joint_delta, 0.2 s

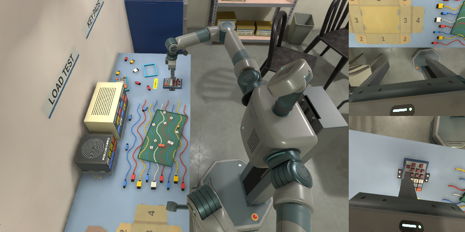R joints 61 92 -67 104 -90 84 20, 427 -630 43, 0 0 -100, 14 99 0, 0. L joints 115 65 -85 125 -65 106 -115, 430 335 273, 0 0 -100, 0 -100 0, 128. Torso joints 698. Base. Camera 512 476 1119, -5 -58 -81, -100 10 -1

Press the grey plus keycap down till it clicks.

R499501499500500498500500 B500500500
